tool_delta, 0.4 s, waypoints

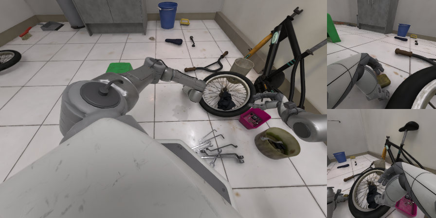R 449 426 339, -41 71 58, 71 -15 68, 37, tips 14 24 135, 25 77 136, 7 77 135, -11 43 72. L 235 676 667, 45 73 51, 71 6 -71, 57, tips 13 -14 134, 25 -88 135, 7 -87 135, -11 -43 72. Camera 698, 0 82 57, 100 0 0

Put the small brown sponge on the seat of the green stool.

R500500500500500500499t500500500m500501500r500500500 L500500500500500500489t501493500i500507500m500507500r500499499
